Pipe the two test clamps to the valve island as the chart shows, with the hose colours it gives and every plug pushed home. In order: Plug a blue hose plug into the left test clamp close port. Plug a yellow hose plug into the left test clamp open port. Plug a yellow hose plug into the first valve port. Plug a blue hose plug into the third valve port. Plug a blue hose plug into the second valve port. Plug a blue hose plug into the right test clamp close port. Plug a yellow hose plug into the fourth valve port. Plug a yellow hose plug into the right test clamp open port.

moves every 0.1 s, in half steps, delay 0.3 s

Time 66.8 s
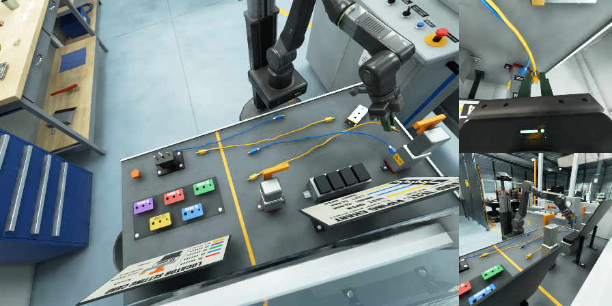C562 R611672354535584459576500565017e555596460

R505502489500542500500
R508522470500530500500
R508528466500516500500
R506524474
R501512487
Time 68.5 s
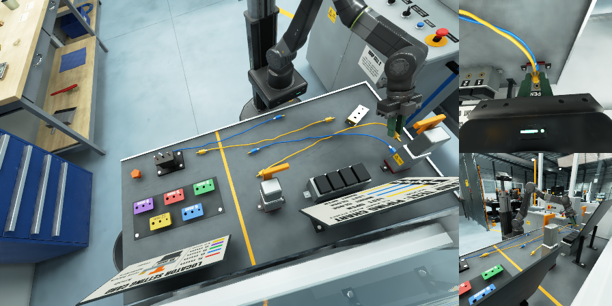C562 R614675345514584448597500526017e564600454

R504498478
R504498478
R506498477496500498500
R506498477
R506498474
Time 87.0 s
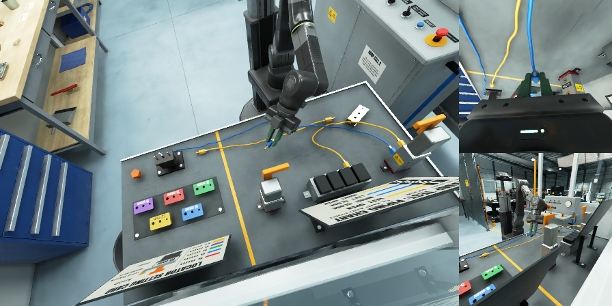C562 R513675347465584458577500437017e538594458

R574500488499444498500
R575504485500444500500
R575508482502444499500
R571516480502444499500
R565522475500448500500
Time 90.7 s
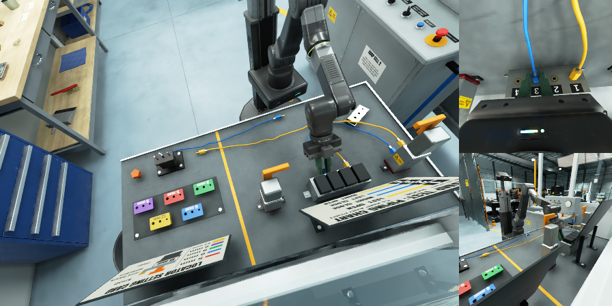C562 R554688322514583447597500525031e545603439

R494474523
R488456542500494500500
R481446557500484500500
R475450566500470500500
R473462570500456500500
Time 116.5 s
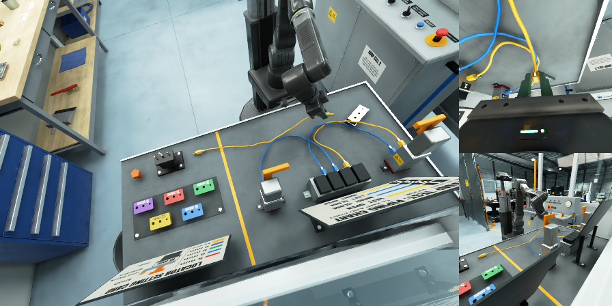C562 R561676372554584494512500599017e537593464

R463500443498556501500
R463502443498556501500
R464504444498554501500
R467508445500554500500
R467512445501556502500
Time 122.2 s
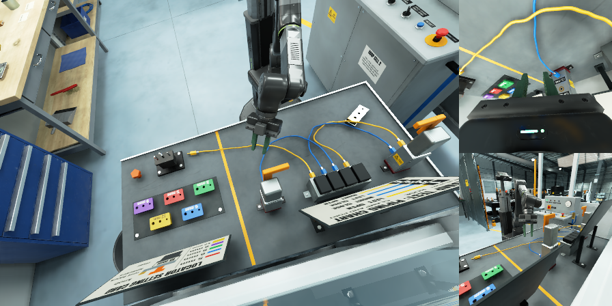C562 R488672342470585456582500443031e531596452

R391502529498554501500
R393508528501554502500
R394512526501552502500
R400518527499552503500
R407524527499548503500
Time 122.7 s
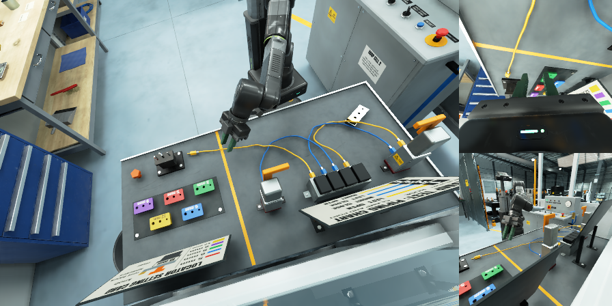C562 R461673348453584474548500412031e523600445

R420526521499536503500
R434526516500522500500
R450522515500510500500
R465516512
R483506507
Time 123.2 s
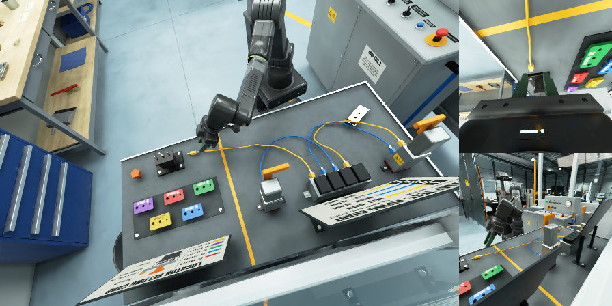C562 R437680353446584493512500401031e513608434

hold
hold
hold
R490514500500502500500
R480530499500504500500
R483540500500504500500
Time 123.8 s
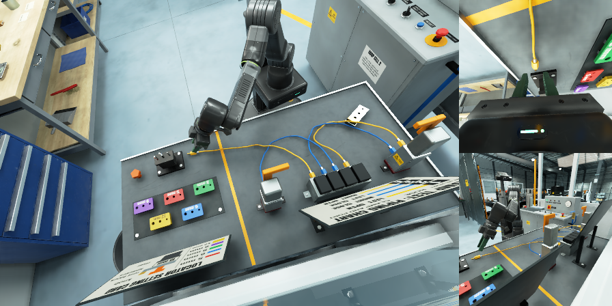C562 R432683355446584494511500401031e510609433

R491538501
R497534502498502501500
R499524503
R501510502
R501502502
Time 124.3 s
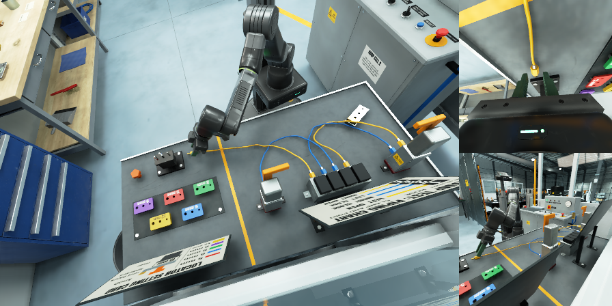C562 R428692354446584496508500400031e507613429

hold
R499498503500500500469
hold
hold
hold
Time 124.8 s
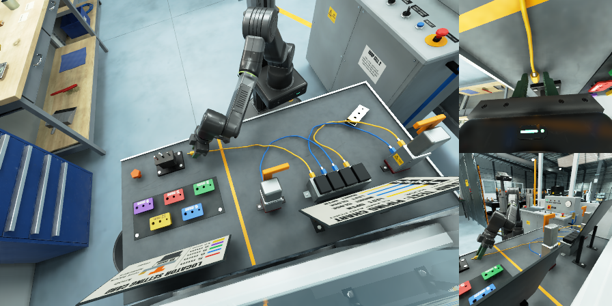C562 R428694354446584495508500400031e507613429

hold
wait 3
R507478500
R513456498500498500500
R524438493500486500500
R533430487500474500500
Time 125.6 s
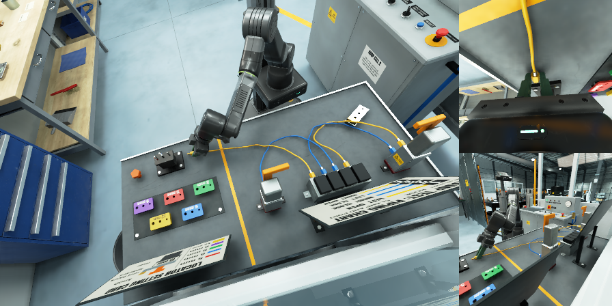C562 R428694354446584496508500400017e507613429

R542436481500462500500
R552448477500452500500
R559460476500448500500
R565468475500446500500
R568476472499446498500
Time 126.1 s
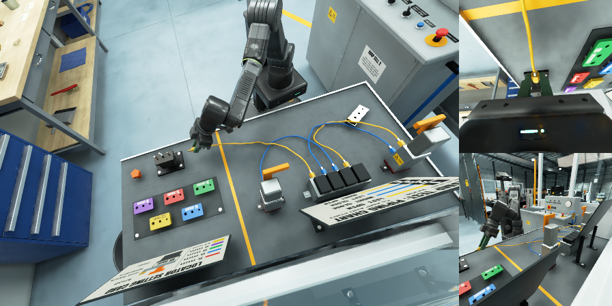C562 R438677349449584481536500407017e514606437

R570482471501448497500
R573488472502448499500
R573488472500448500500
R574490473499448498500
R574490473499446498500
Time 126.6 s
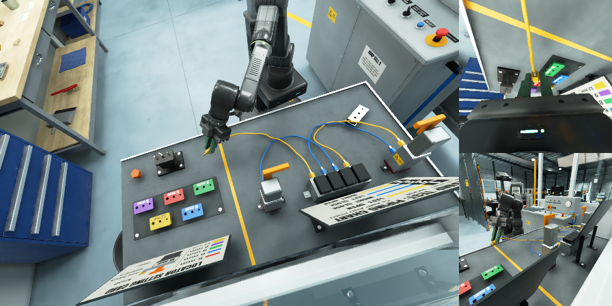C562 R455671342463584461573500432017e520601445

R575488475500446500500
R575488475500448500500
R574492473502448499500
R573496472502446499500
R573502469500448500500
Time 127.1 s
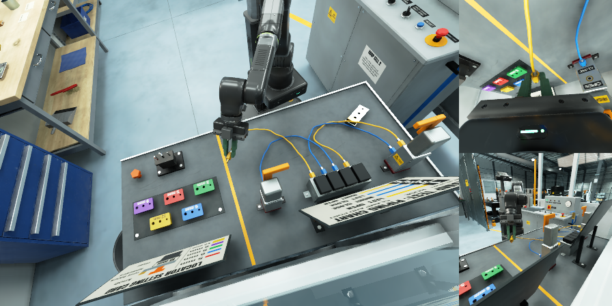C562 R475669334487584448597500476017e523599447

R570506464500454500500
R557516459500470500500
R539524458499486498500
R523524467
R511520478
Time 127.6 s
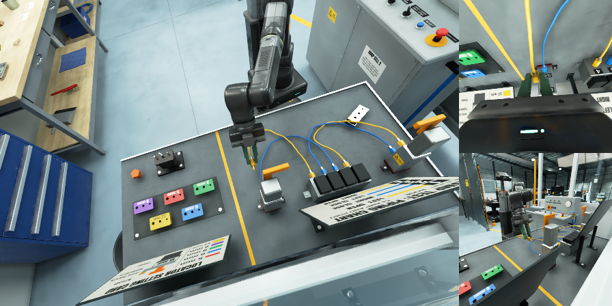C562 R496670323512585448597500524017e523603439

R505510489
hold
hold
hold
R505498489
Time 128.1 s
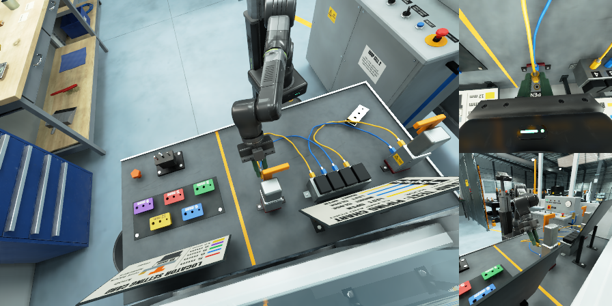C562 R499675317514584448597500526017e524606433

R509498477498498501500
R509498474
R507496478
R507496478
R507498478
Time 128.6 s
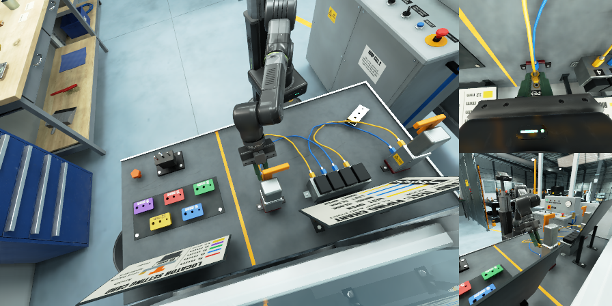C562 R501675313514584448596500526017e524608430

R505500479497500499500
R509500477496500498500
R507500478
R507500475494500499500
R507500478
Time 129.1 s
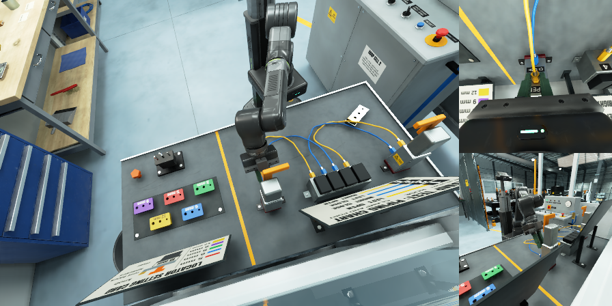C562 R502675308515584448596500527017e524612426

hold
hold
R502498496
R499498506496500501500
R498498508
hold
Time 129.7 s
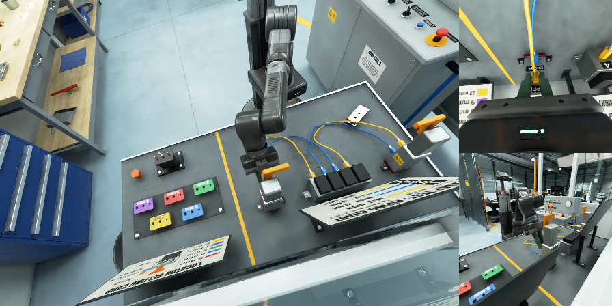C562 R502675307515584448596499527017e524612425

R500498507500500500500
hold
R500498507502500499514
hold
R500498507501500502500
hold
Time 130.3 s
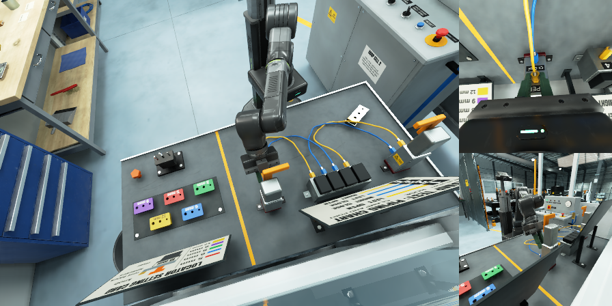C562 R502675307515583447596500526017e524611426

R501496504
R496484512
R494468523
R492452537
R490442548
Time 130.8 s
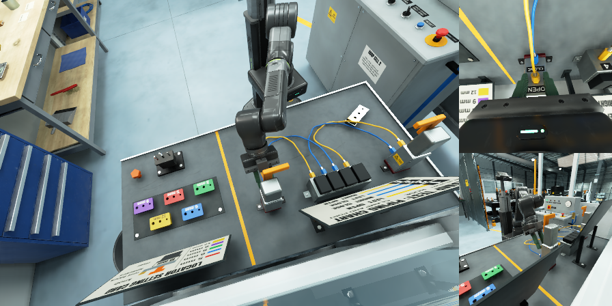C562 R502675308514584447596500526031e524611427

R487434555
R487430560
R488432557
R489436554
R490444548
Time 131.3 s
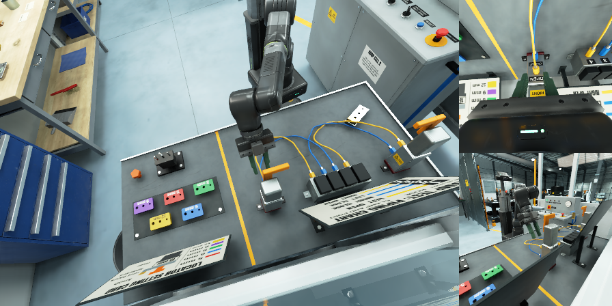C562 R498658322514584447596500526031e524603439

R491452540
R494464531
R497474524
R499486516
R501494504
